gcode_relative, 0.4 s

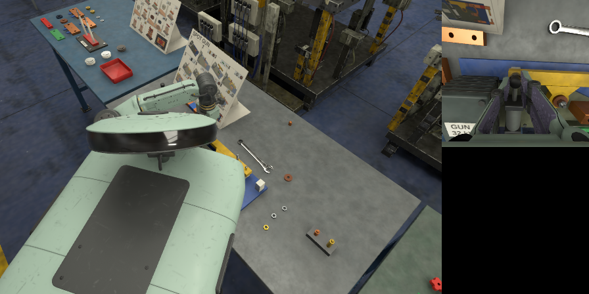R 582 39 90, 0 0 -100, -51 -86 0, 20. Base. Camera -181 -233 1005, 59 17 -79, 28 -96 0

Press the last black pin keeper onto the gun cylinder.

G91 G1 X34.2 Y0.6 Z45.1 A0.0 B0.0 C6.2 S35.6
